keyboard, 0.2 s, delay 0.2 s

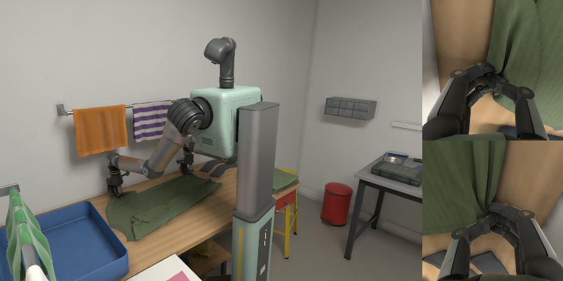R -163 754 1625, -4 100 3, -78 -5 62, 0, tips 0 -2 139, 23 3 142, 0 14 146, -23 3 141. L -543 754 1311, -5 100 3, 78 6 -62, 0, tips 0 1 138, 23 -4 142, 0 -14 145, -23 -3 142. Base. Camera 1550, 0 30 95, 100 -1 0

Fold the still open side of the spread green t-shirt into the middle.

R> middle 0 -1 -1 ring 0 -2 0 L> thumb 0 -1 0 index 0 1 0 middle 0 1 -1 ring 0 2 0
